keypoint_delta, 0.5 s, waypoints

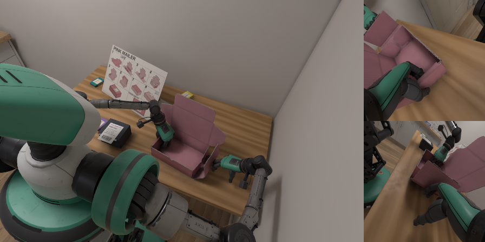R 239 883 478, -7 100 5, -79 -8 61, 71, tips 15 4 127, 23 90 126, 6 89 125, -10 40 66, -21 39 59. L -50 916 663, -17 97 15, -73 -22 64, 5, tips 14 -33 124, 24 -54 124, 6 -52 123, -10 -43 56, -22 -42 51. Base. Camera 937, 5 74 67, 100 -6 0

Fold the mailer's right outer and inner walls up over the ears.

R498503505440501545489483508t500513498i500483500m500484500r500500500l501500501 L501505499503501497495499503t499481494i498506498m501502499r500500501l500500501 B500500500
